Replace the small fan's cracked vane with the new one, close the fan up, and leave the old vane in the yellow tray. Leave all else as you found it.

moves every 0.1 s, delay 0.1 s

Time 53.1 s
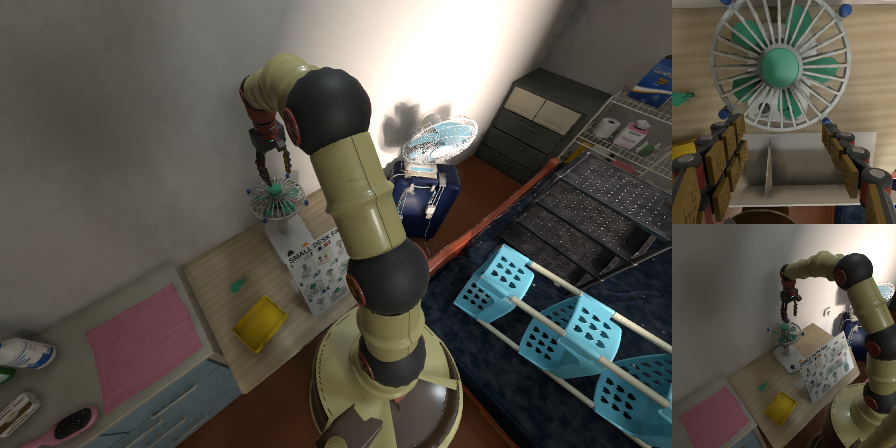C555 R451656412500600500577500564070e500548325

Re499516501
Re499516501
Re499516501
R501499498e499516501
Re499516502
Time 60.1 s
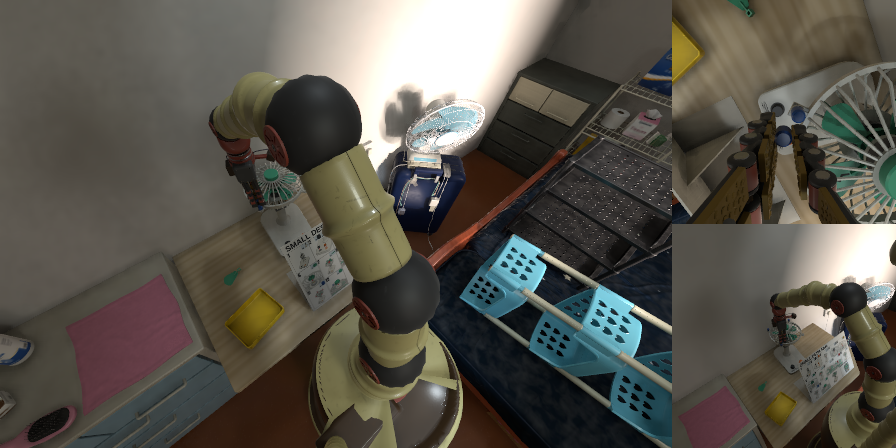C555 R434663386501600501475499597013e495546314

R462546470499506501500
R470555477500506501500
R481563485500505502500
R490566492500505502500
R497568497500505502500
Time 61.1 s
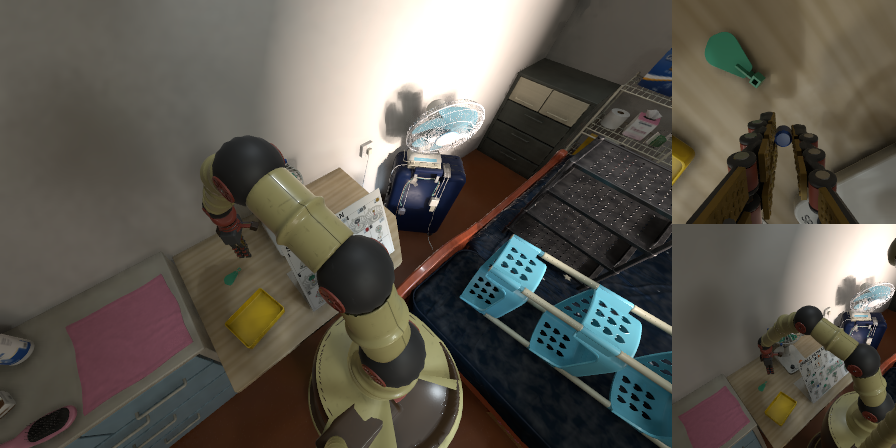C555 R415722371501600500493500600013e468574325

R502529501
R502518500500501501512
R501508501
R502504501
hold
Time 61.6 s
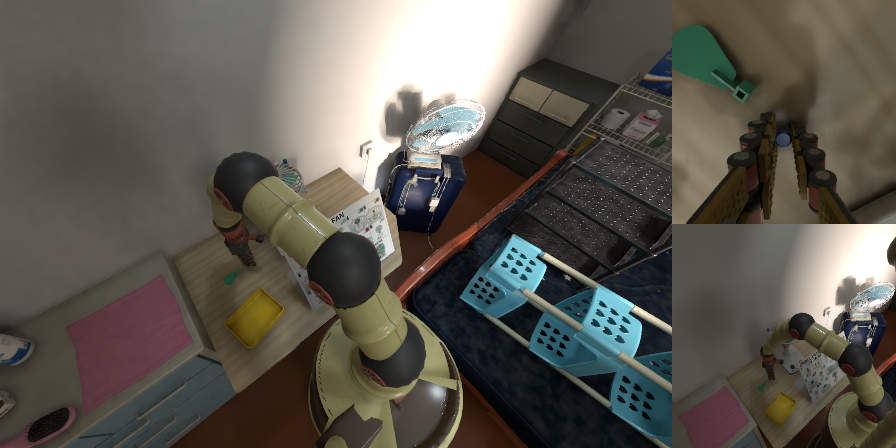C555 R415737371500600500496500600013e464583330

hold
hold
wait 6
R502499501
hold
hold
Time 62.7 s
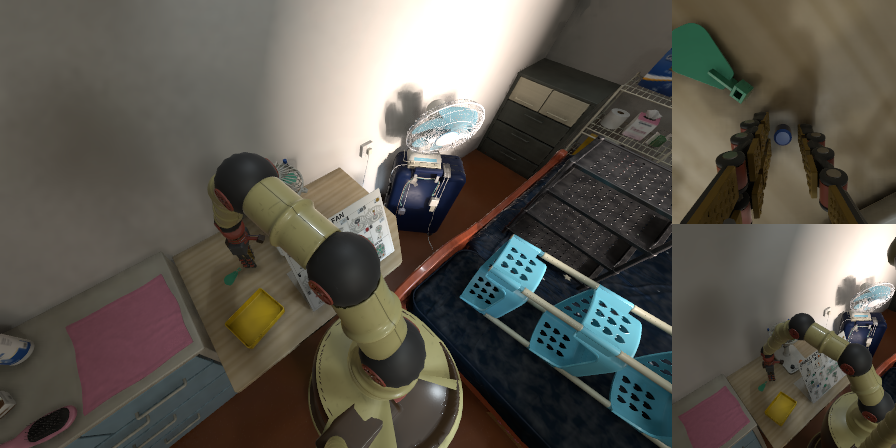C555 R415738371500600500496500600025e464584330

hold
R501488499
R501476499500501500500
R501457500500506501500
R502444500500511501500
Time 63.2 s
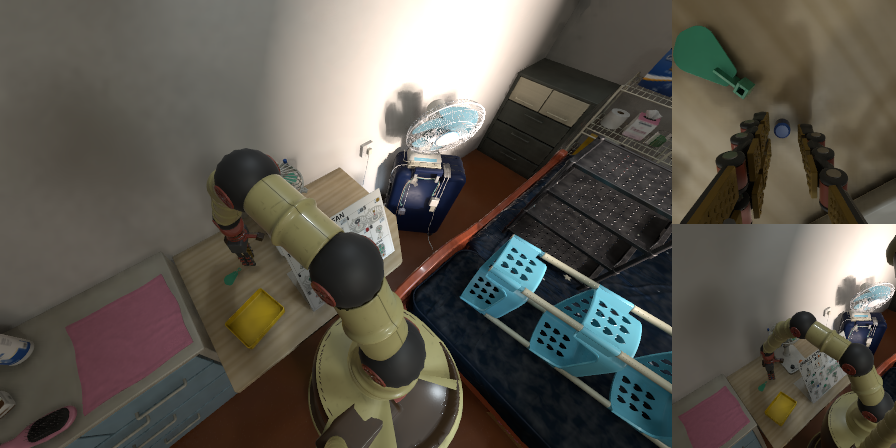C555 R416732371500600500497500600025e465581329

R501433502500515501500
R501430504500516501500
R501428509500517502500
R501428513500517501500
R501430519500517501500
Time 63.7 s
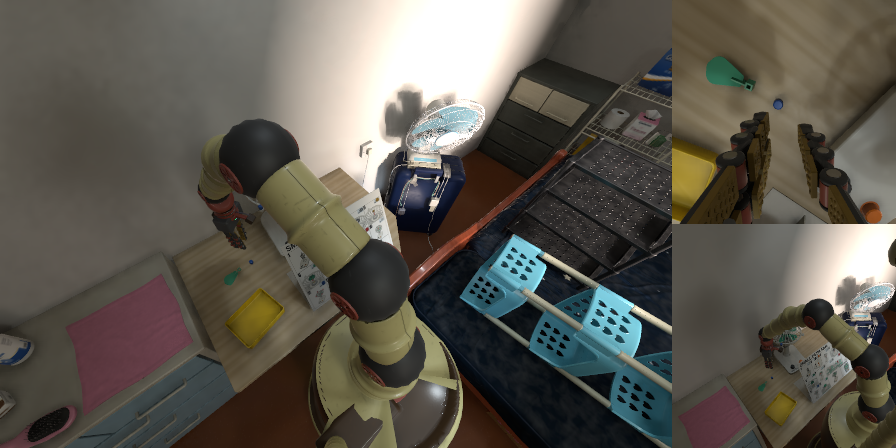C555 R415699374496600502524499597025e476562320

R501433526500517501500
R501437535500518501500
R500443543500518501500
R500454553500517501500
R500466561500517501500
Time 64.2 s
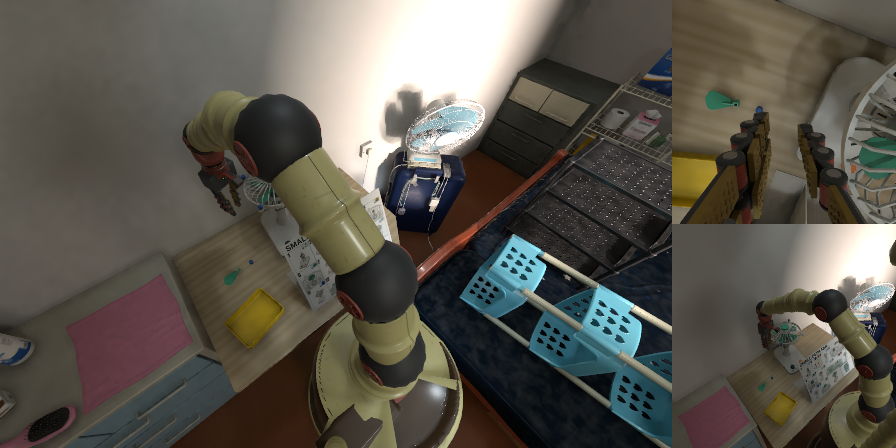C555 R414668391495600503552500586025e484553319

R500479568501517502500
R500490569502517502500
R501501561502515501500
R501509549502513501500
R501515530502509501500
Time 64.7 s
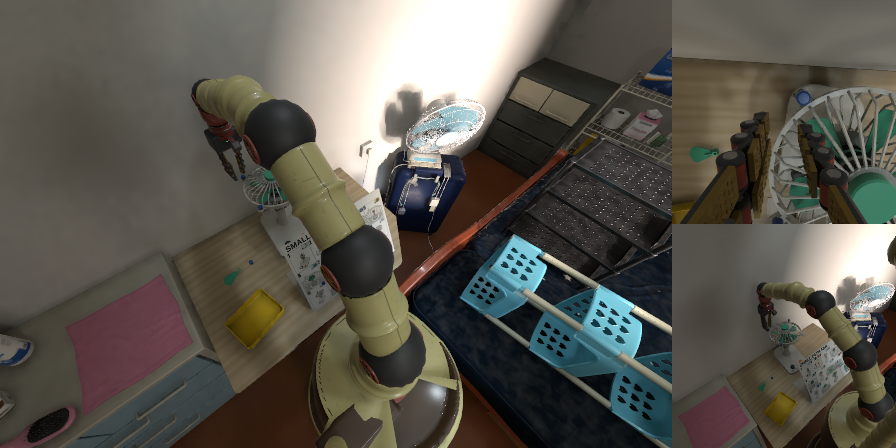C555 R414662422494600506573501568025e481564335

R501516513
R501510502501502500500
R502503499
R501499500
hold
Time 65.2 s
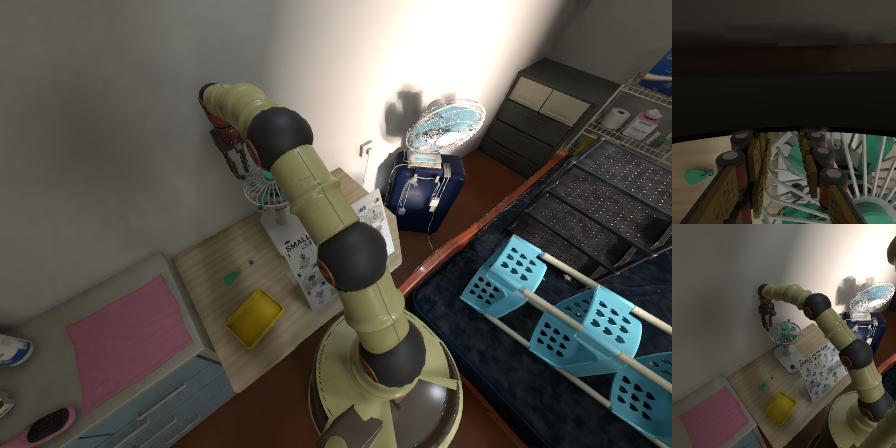C555 R414667427494600507578500563025e479570340

hold
hold
R500503500
R499508501
R499512502
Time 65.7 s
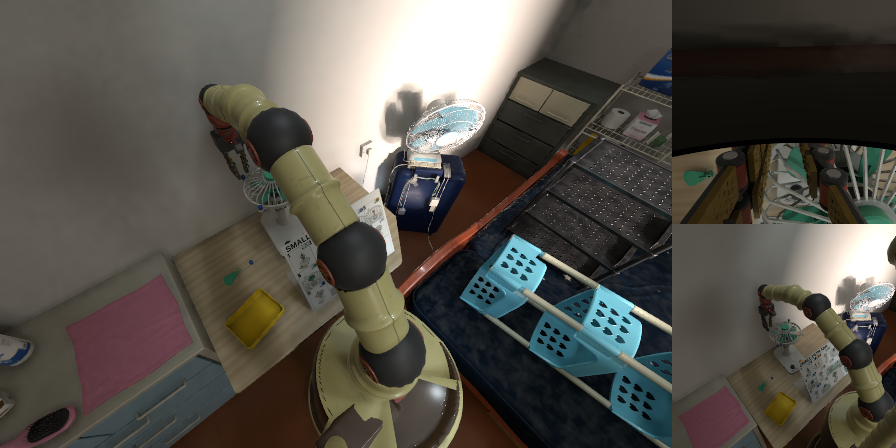C555 R413669428494600507578500563025e479570341

R500512501500500500474
R501508500
R502503499
hold
hold
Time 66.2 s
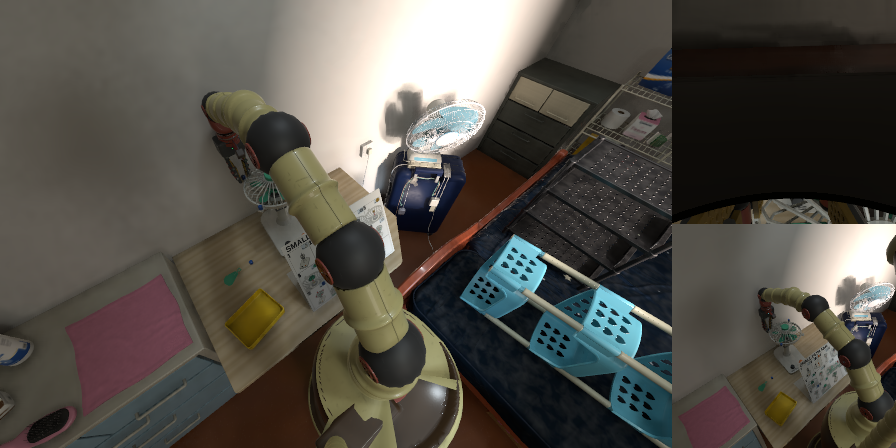C555 R413674428494600507578500563025e478573342

hold
hold
R501498500
R501497500
R501494500
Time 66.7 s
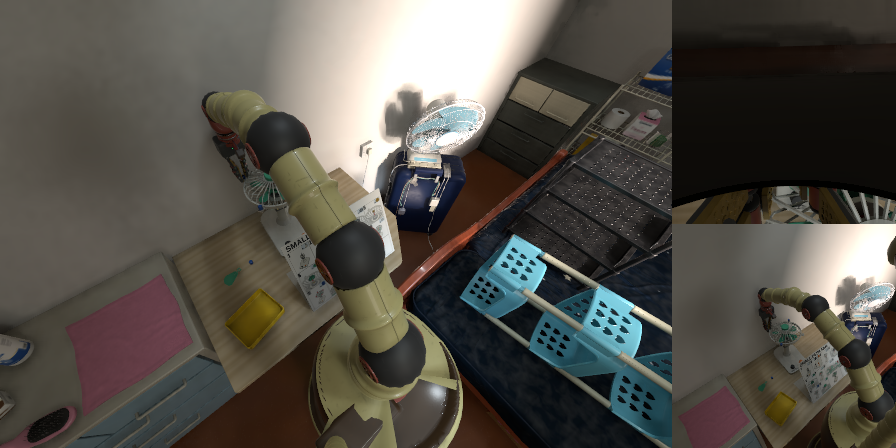C555 R413673428494600507578500563014e478573342

R501491499
R501487499
R501485499
hold
R501497500
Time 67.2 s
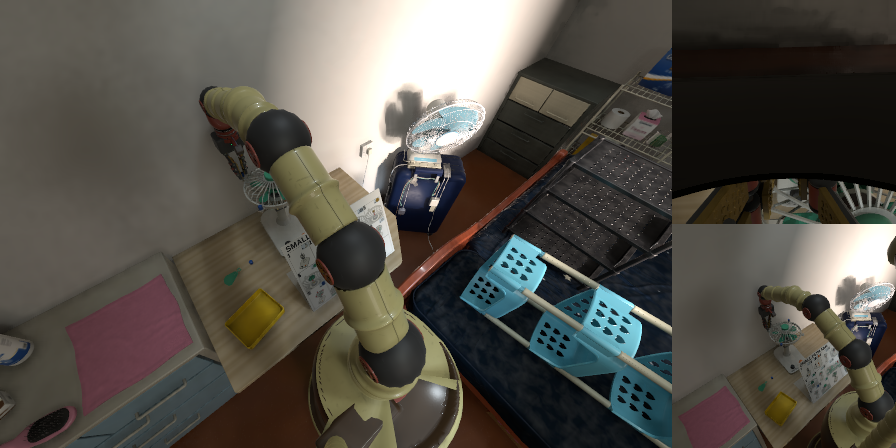C555 R413669428494600507578500563013e478571341

hold
hold
R499493494
R495489487
R485490473
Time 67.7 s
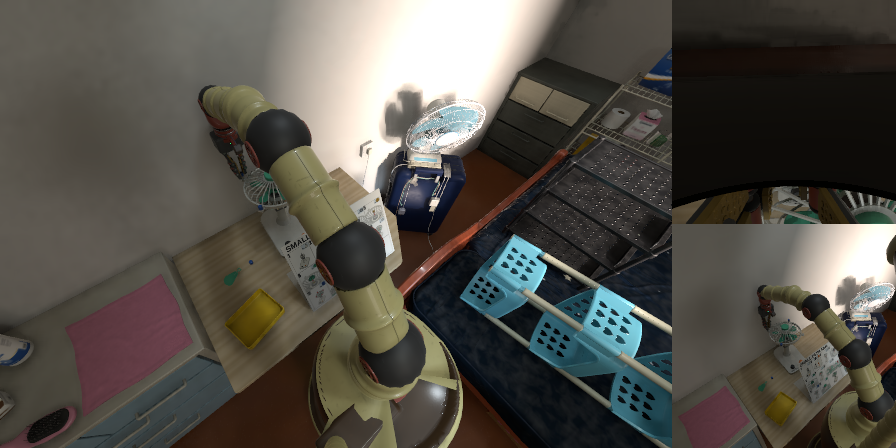C555 R412668427494600507578500563013e478571340

R477497460499499499500
R469508451498499498500
R468521448
R471538453498499499500
R477549461498499499500
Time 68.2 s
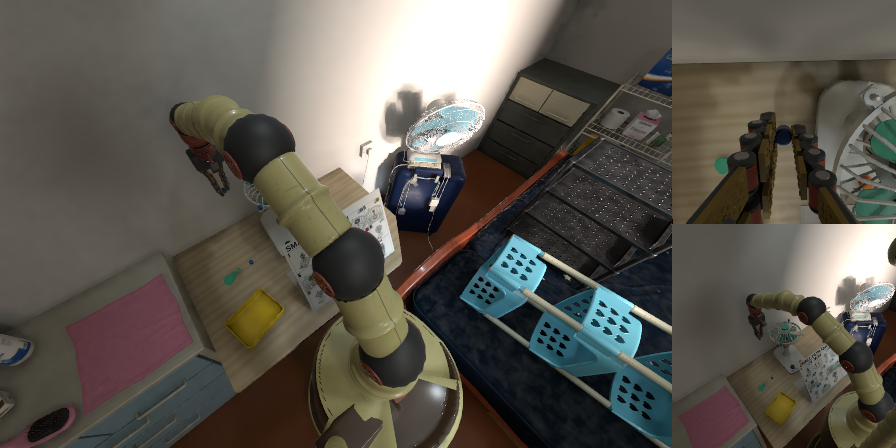C555 R399673406496600506577499564013e473568332

R484559472
R488564480498500500500
R492567485498499500500
R495567489498499500500
R497567493498499499500
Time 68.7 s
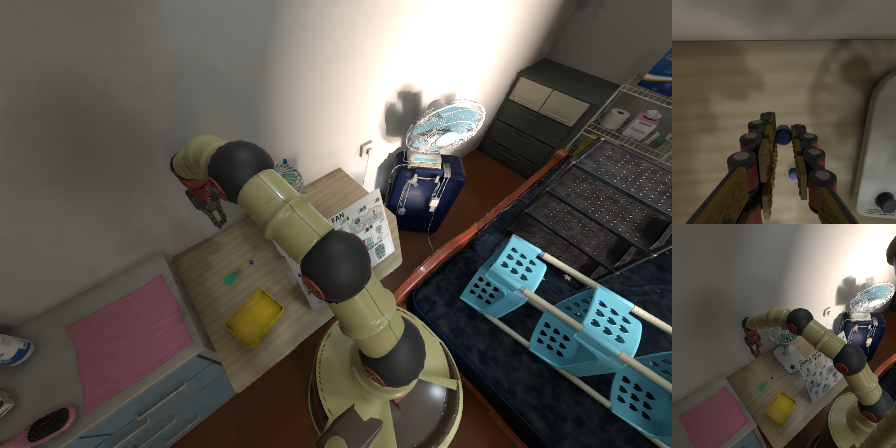C555 R391704394499600502576500565013e462579332

R499566496
R500557499
R501544500500500501500
R502528500
R502517500500500501512
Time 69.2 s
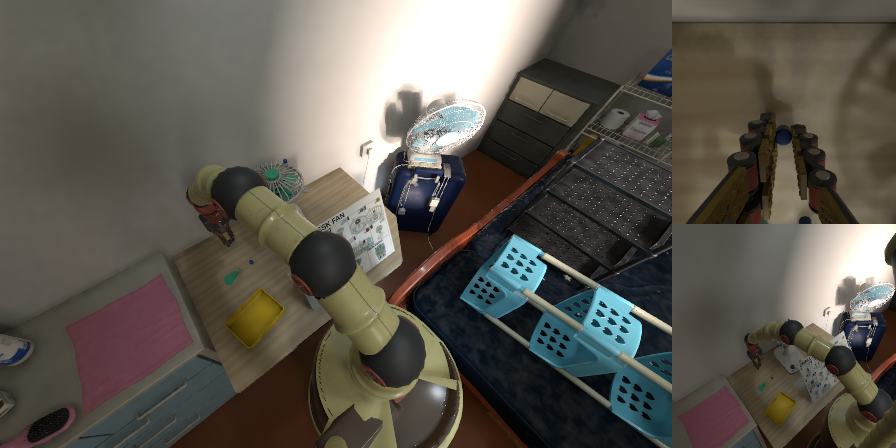C555 R390734392500600500576500565013e455598337

R502508500
R501503501
hold
R501500500
hold
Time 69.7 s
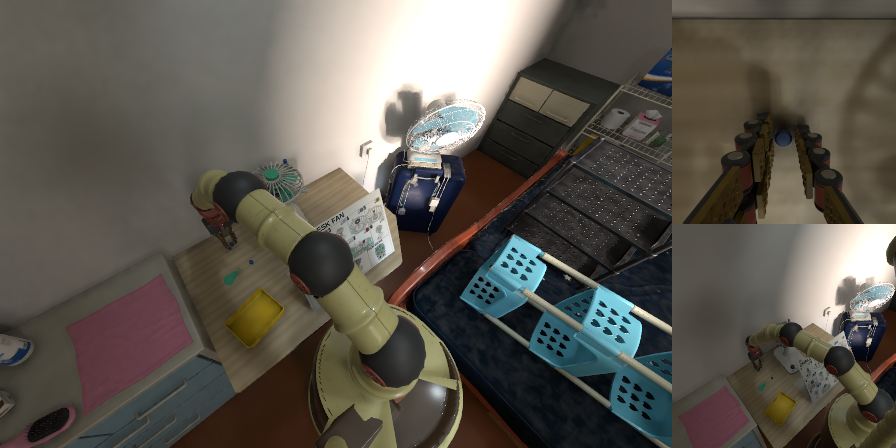C555 R390738392500600500576500565024e454602338

hold
hold
hold
R502487500
R502474500500501500500
R502455500500503500500
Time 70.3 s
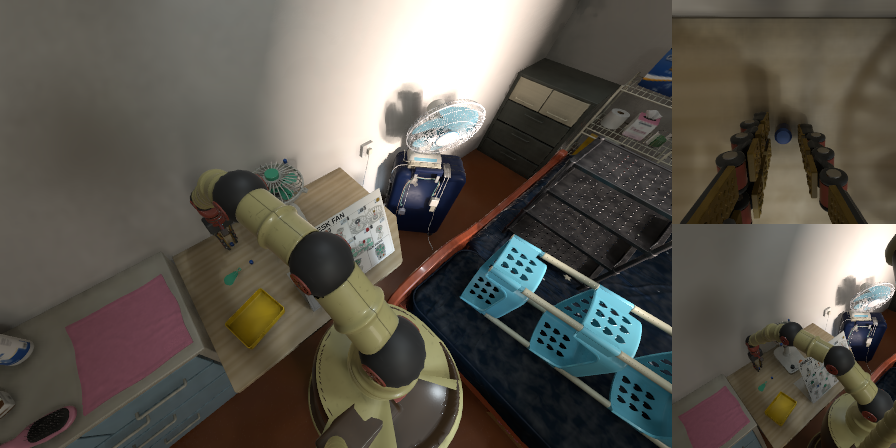C555 R391735392500600500576500565025e455601338

R503442499500504500500
R504431499500506500500
R507426499500507500500
R512426499499507499500
R516426500499506499500
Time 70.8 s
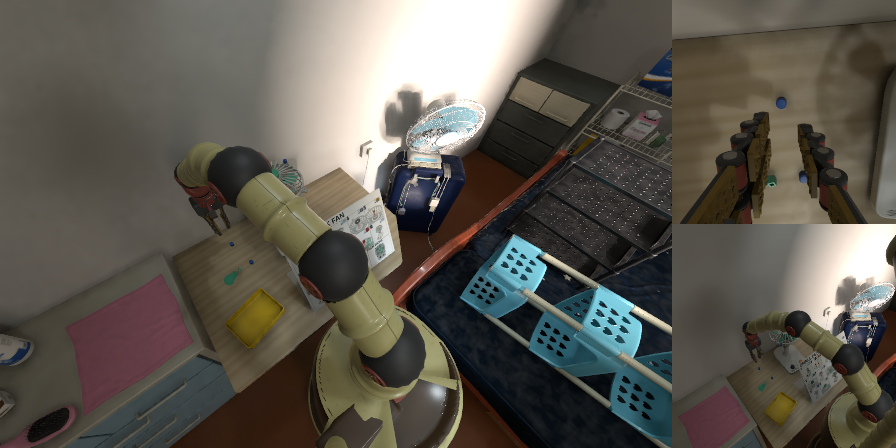C555 R392705392499600501582500558025e461583332

R523428500499507499500
R531431499499507499500
R542438499499507499500
R552448499500507499500
R562464499500507500500
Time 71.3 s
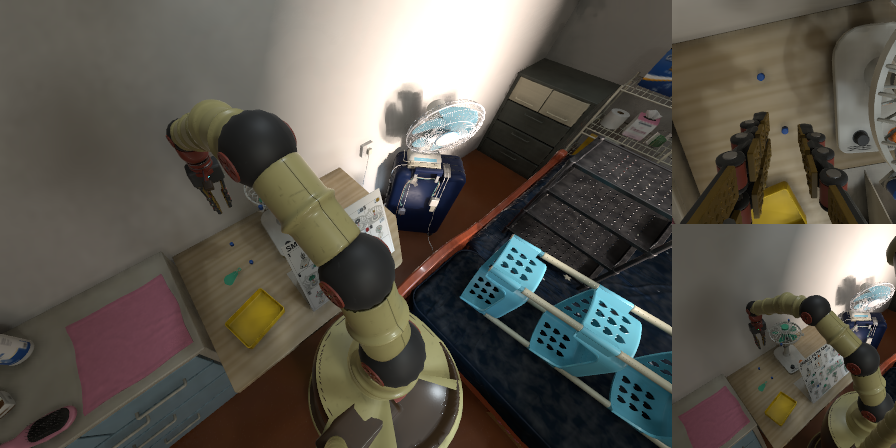C555 R406671392499600501588500548025e475562325

R567479499499506499500
R561493500499505499500
R548501500499504499500
R529508500499503499500
R514511500
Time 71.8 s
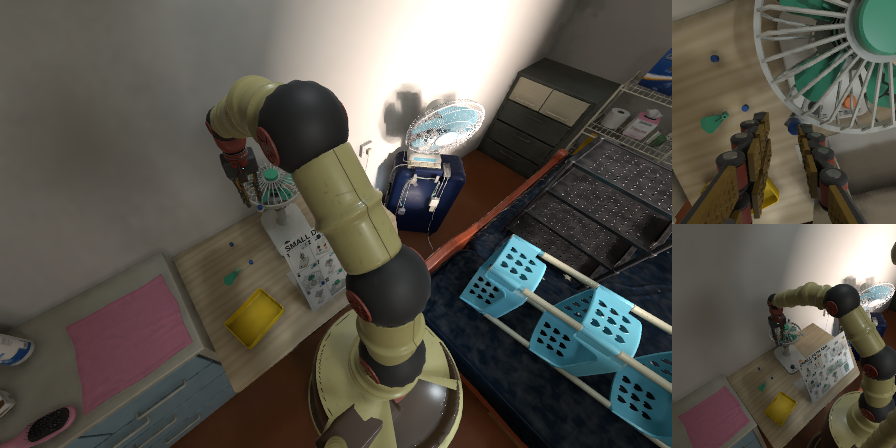C555 R433665392499600500592501539025e492549318

hold
R501502499
R501498499
hold
hold
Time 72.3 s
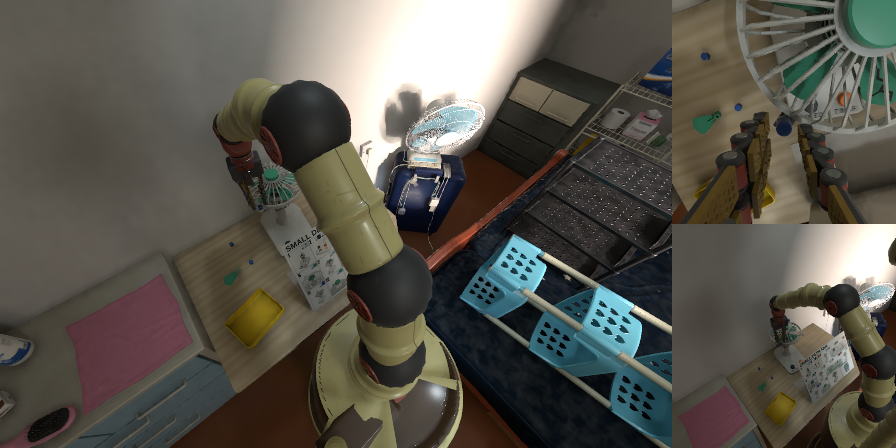C555 R435668392500600500592500539025e494549318

hold
R501504500
R502509499
R502512499
R502510499500501500474
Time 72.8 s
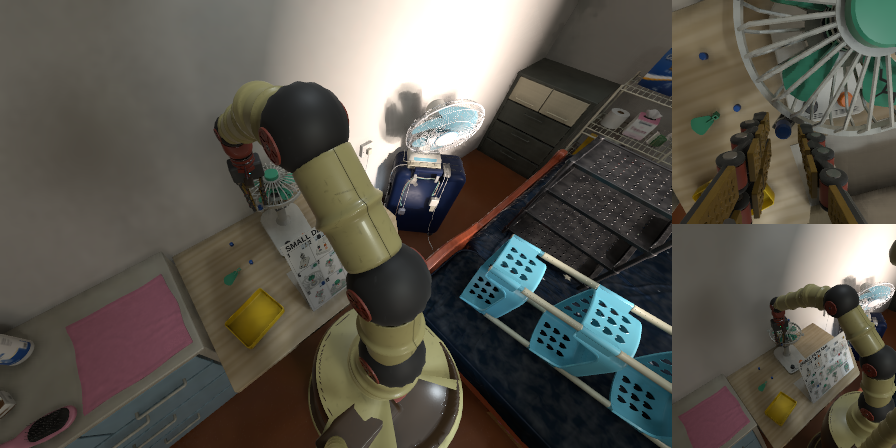C555 R435671392500600500592500539025e493550319

R501507499
R501504499
hold
hold
hold
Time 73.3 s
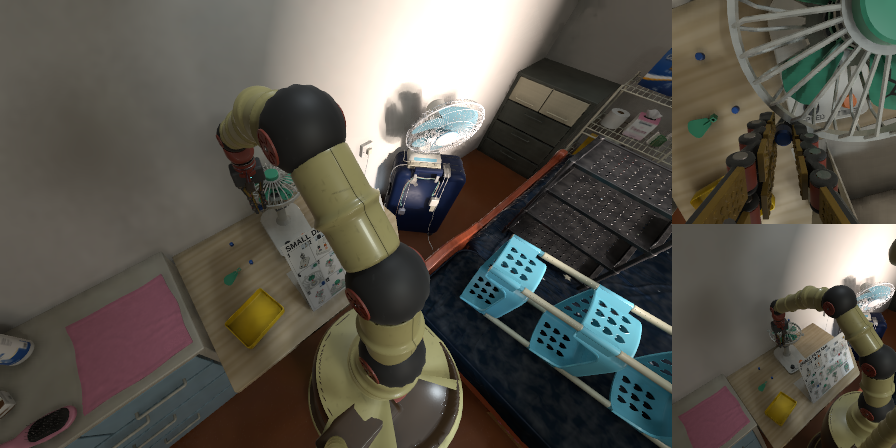C555 R435674392500600500592500538014e492551320

hold
R501497500
R501495500
R501493500
R501490500
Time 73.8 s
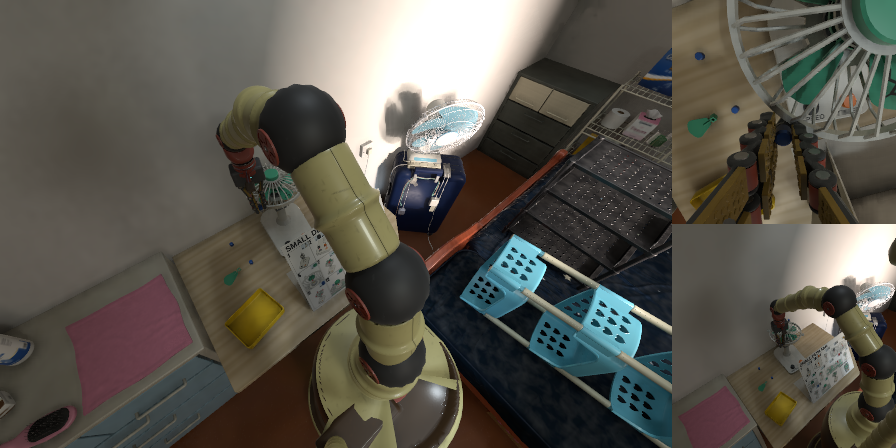C555 R435674392500600500592500538013e492551320

R502487500
R502489500
R501493499
R501497499
hold
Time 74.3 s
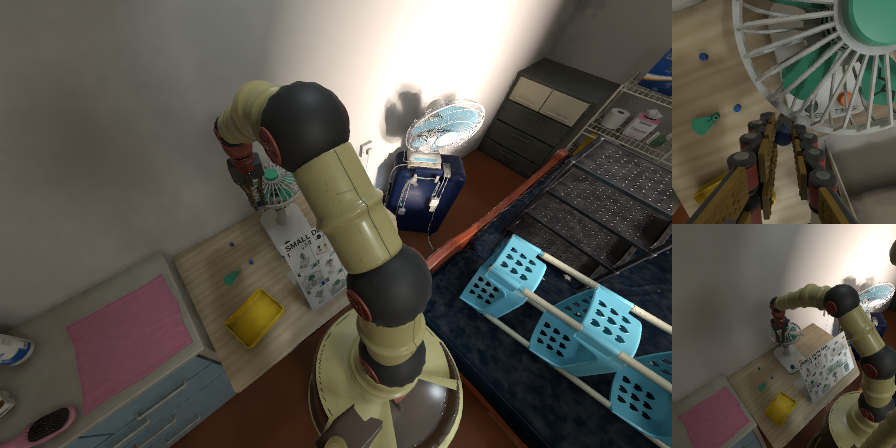C555 R435670392500600500592500538013e493549319

hold
R500494494
R497490486500502500500
R492494472501504500500
R488507461500506500500
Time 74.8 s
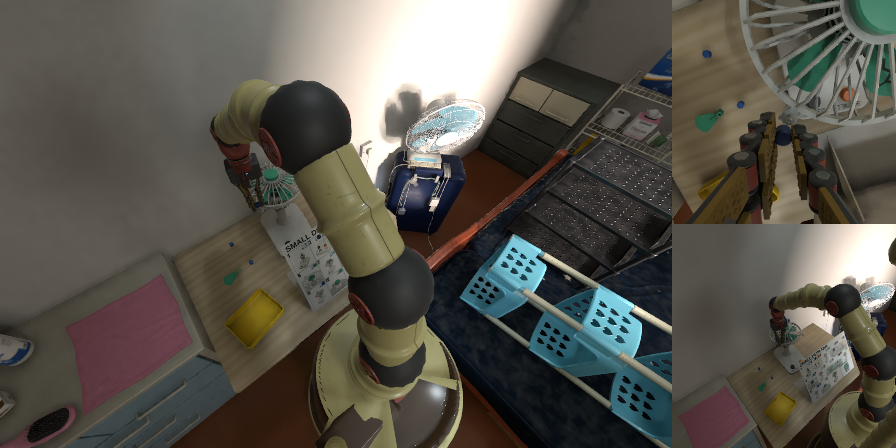C555 R434668388500600500593500536013e494548317

R486529459500507500500
R487548466499508500500
R491564475499509500500
R495569484500509501500
R498571489500509501500
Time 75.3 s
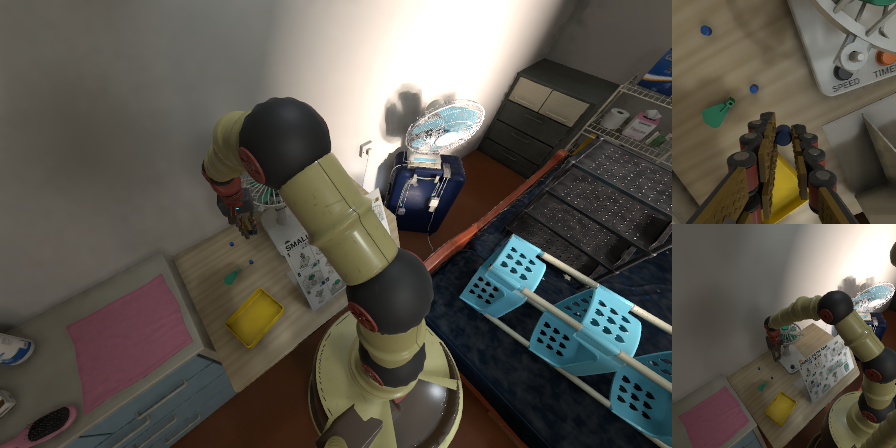C555 R428689372501600500597499523013e487551314

R499570492500509502500
R500570495500509501500
R500568497501509501500
R500559499501507501500
R501547499501505501500
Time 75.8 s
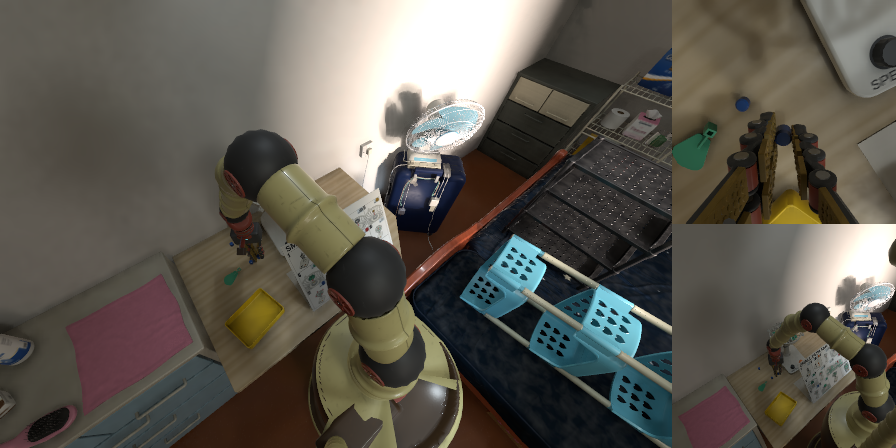C555 R427725368501600499600499508013e474569324

R502531501
R502519500501501501512
R501509501
R501504500
R501501500
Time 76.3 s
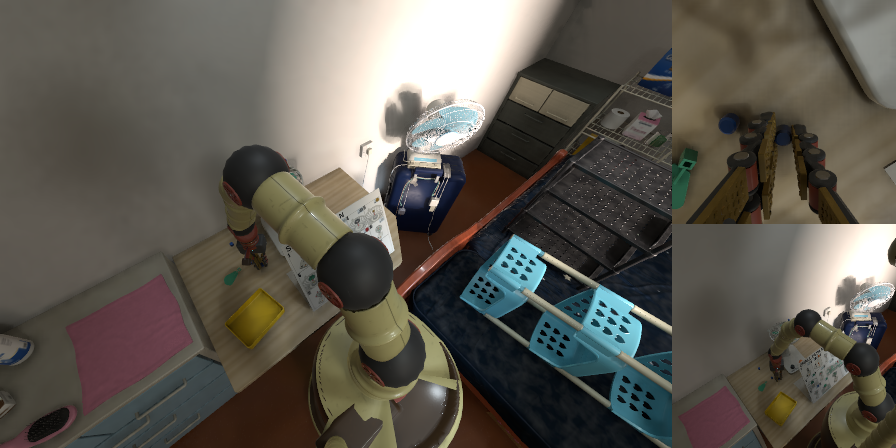C555 R427738368500600500600500504013e469579329

hold
hold
hold
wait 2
R501488500
R502476500500501500500
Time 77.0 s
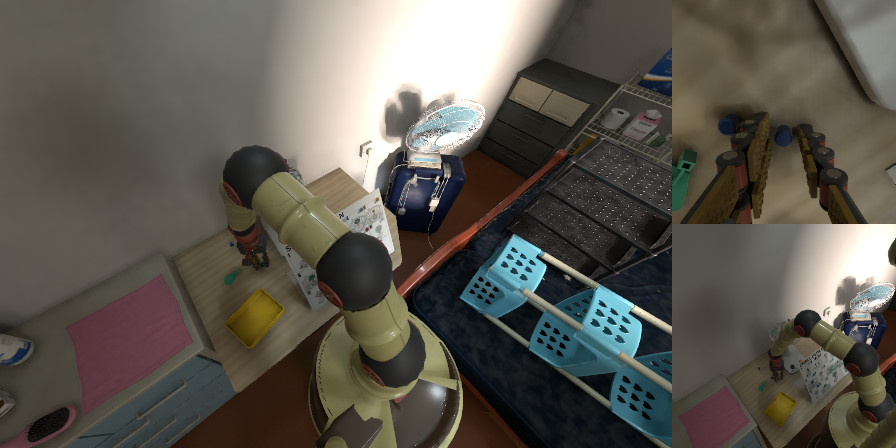C555 R427738368500600500600500505026e469580329

R501458500500504501500
R502445499500508500500
R501434500500511500500
R502430500499512500500
R502428502499512500500
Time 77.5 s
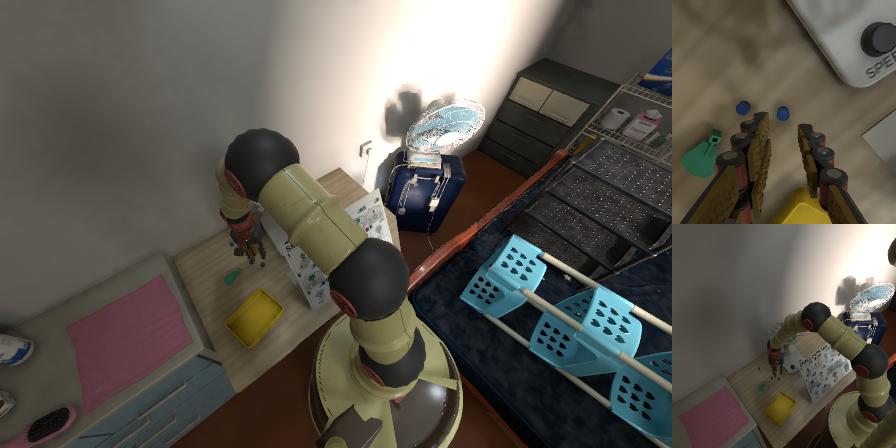C555 R427717368500600501600500495026e477566322

R503428504499512499500
R504429511499512499500
R506431518499512499500
R510436529499512500500
R512441538499512500500
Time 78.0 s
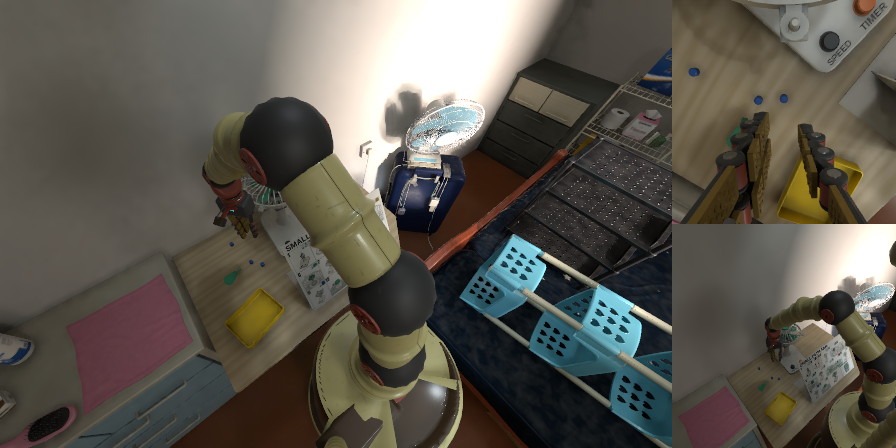C555 R428682373499600501597501474026e489550313

R515449547499512499500
R516457554500512499500
R518466560500512499500
R520473564500512500500
R521481566500513500500
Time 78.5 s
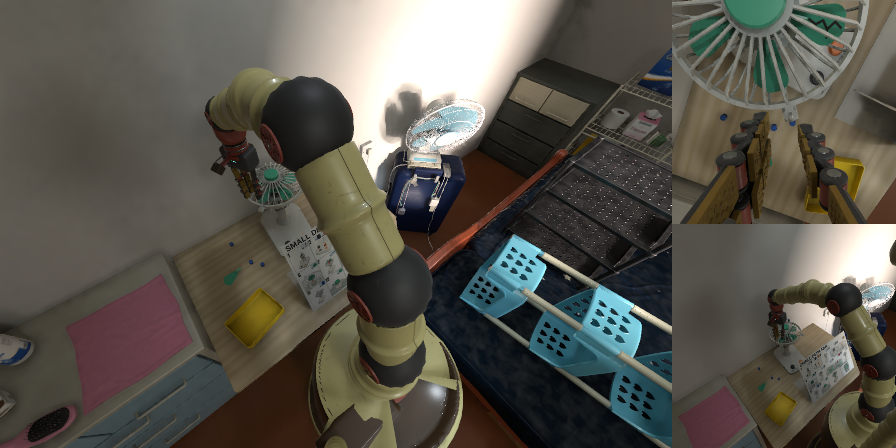C555 R434658397500600500589500455026e494548319

R521487568501513500500
R520492568501512499500
R520496568501512499500
R520504566501512500500
R519513562501511500500
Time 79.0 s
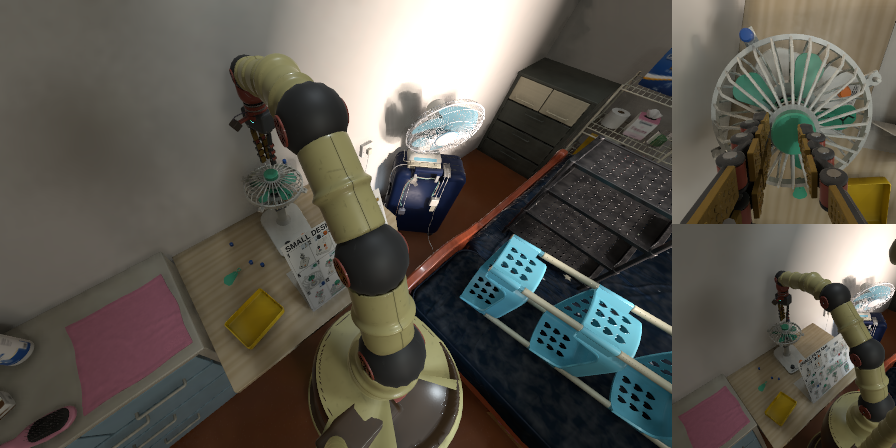C555 R444652430500600499577499437026e493560339

R515524547501510500500
R509533530501509500500
R504532512502506500500
R501523502502503500500
R500511498
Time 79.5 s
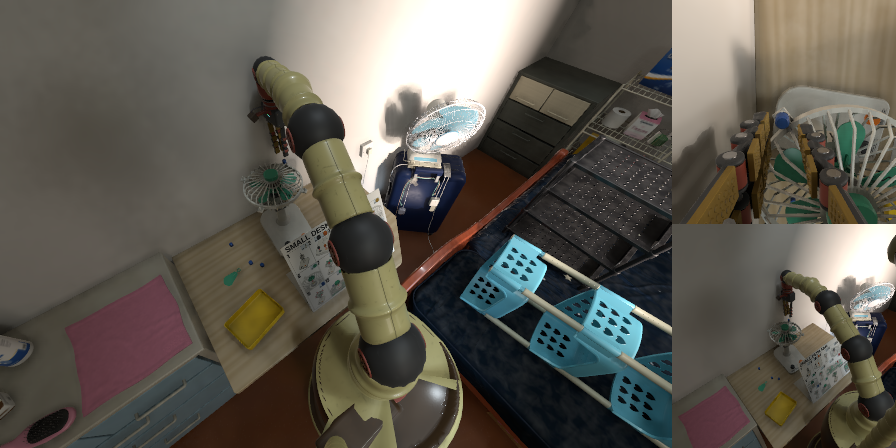C555 R450665451500600499566499425026e493577355

R500504498
hold
hold
hold
hold
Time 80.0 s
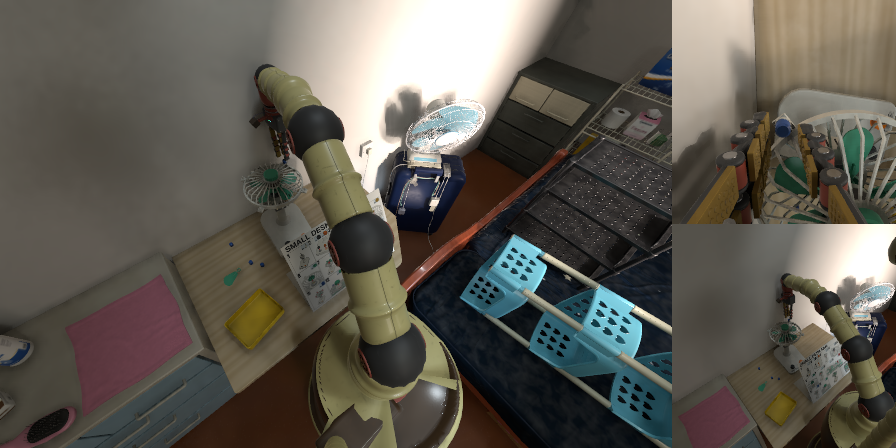C555 R450668451500600500565500424026e493578356

R499498497
R499498496
hold
hold
hold
R500503499500501500500
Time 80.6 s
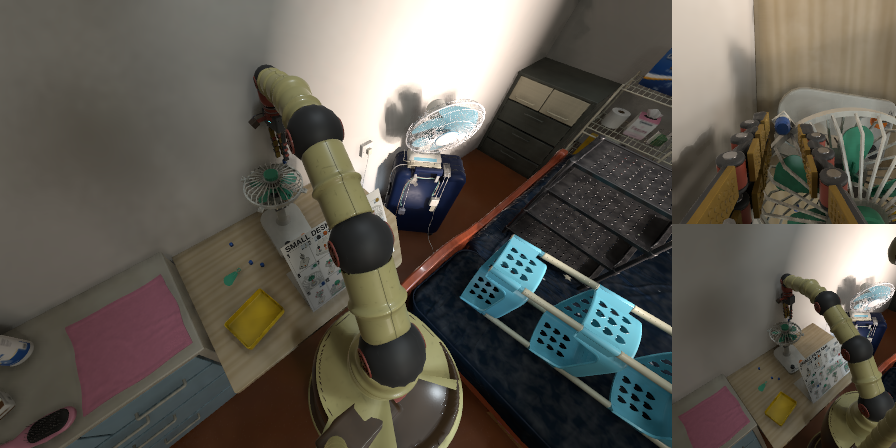C555 R450668451500600500565500424026e492578355

R499508498
R499512498
R500510498500500500474
R501507498
R501504498
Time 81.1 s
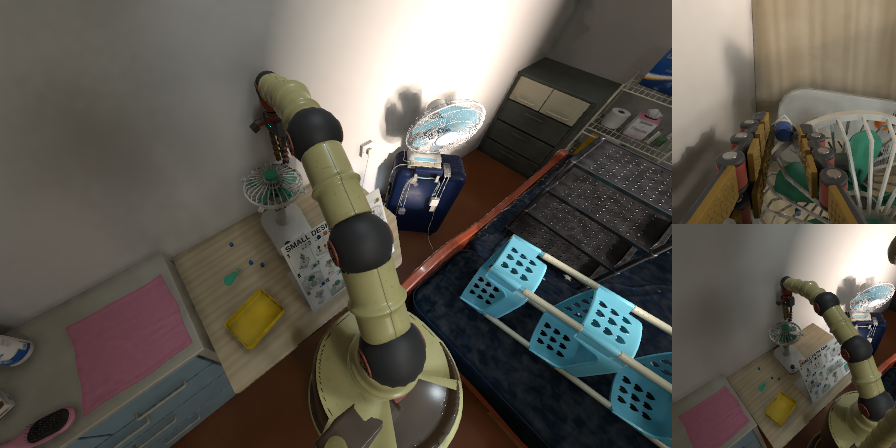C555 R449673451500600500565500424026e492579356

hold
hold
hold
hold
R500497498
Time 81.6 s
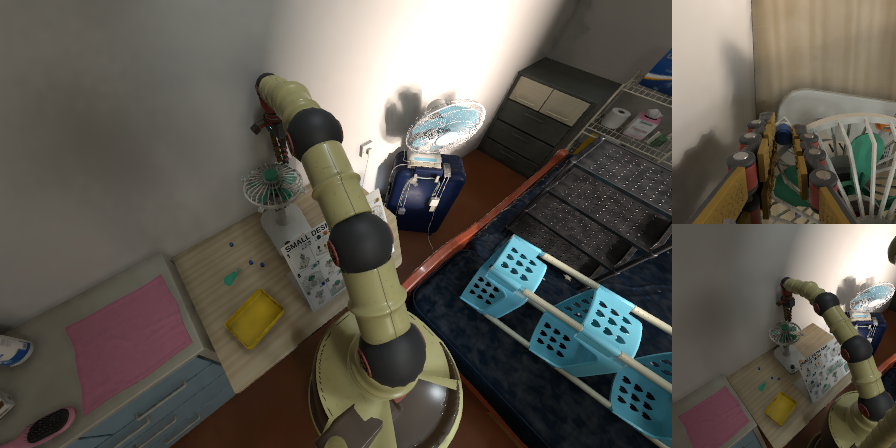C555 R449674451500600500565500424014e492580356

R500496498
R500493498
R500490498
R500486498
R500488498
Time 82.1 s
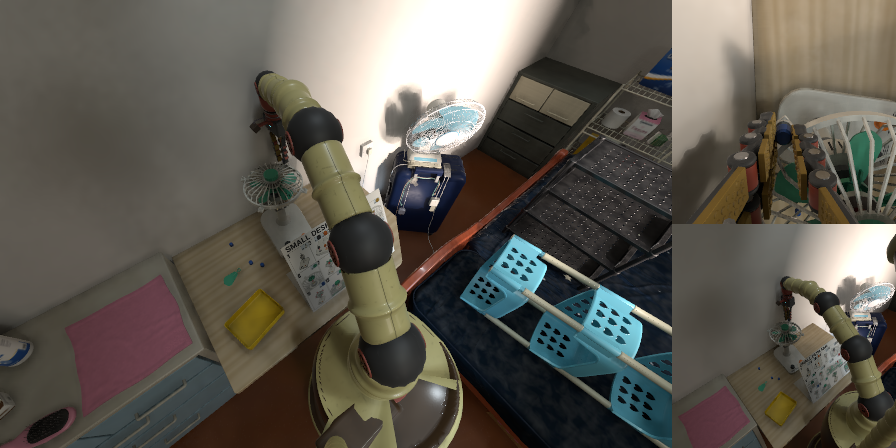C555 R449672450500600500565500424013e492579356

R500492499
hold
hold
hold
R500488496
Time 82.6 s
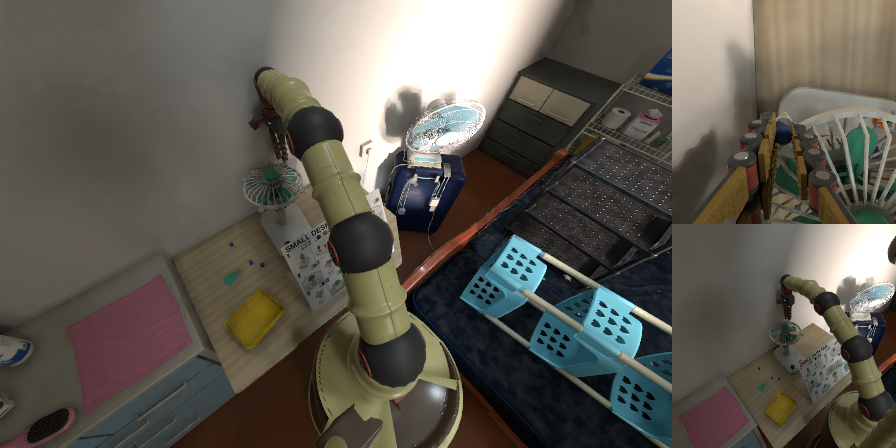C555 R449670451500600500565500424013e492579356

R497477493
R488467483
R478465471
R466473458
R458483449
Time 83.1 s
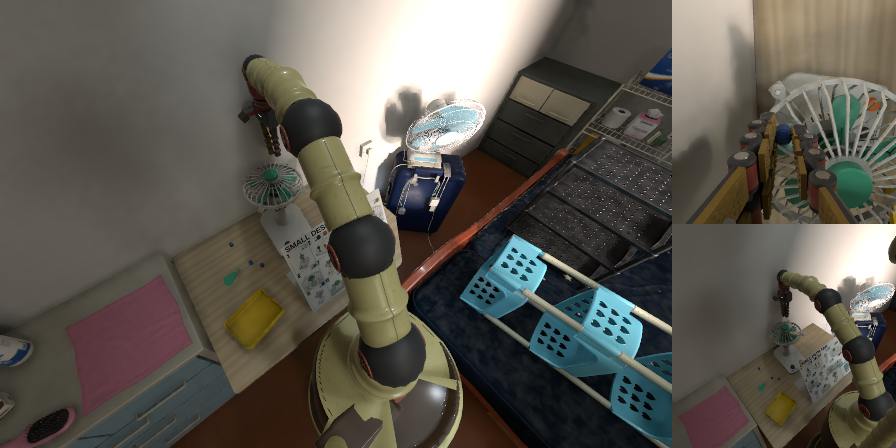C555 R443657443500600501565501424013e491572350

R455495445
R454500445
R456506445
R456510446
R458517447
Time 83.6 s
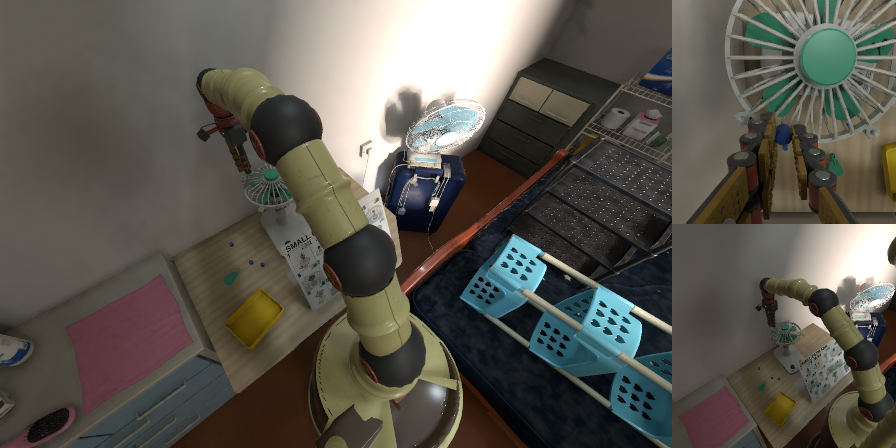C555 R420657416501600501565500424013e484562335

R459523449
R461532453
R464537457
R469546462
R474553466
